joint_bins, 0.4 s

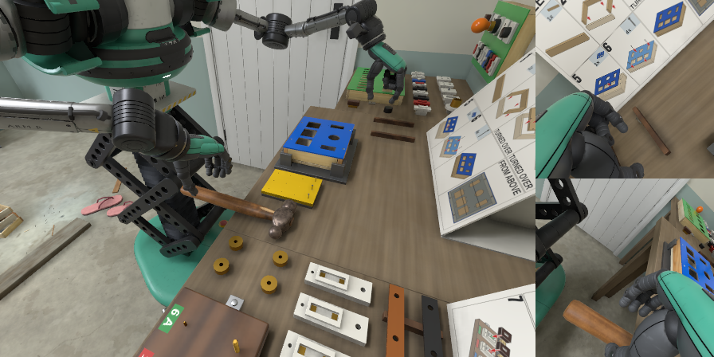R joints 71 90 -83 132 113 -51 -62, 314 -202 852, 0 5 -100, 3 100 5, 47, tips 15 17 124, 21 78 125, 4 80 125, -13 81 122, -28 83 110. L joints 63 46 -46 91 52 -72 23, 626 240 913, 0 0 -100, -99 17 0, 26, tips 15 -18 124, 15 -75 125, 6 -44 74, -10 -41 66, -21 -39 60. Torso joints 224. Base. Camera 606 -530 1185, -31 72 -62, 92 39 -2

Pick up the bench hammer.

108 119 115 109 147 153 86 138 128 128 128 128 128 128 128 128 128 128 128 128 128 128 128 128 128 128 128 128 128 128 70 128 128 128 128 128 128 128 128 128 128 128 128 128 128 128 128 128 128 128
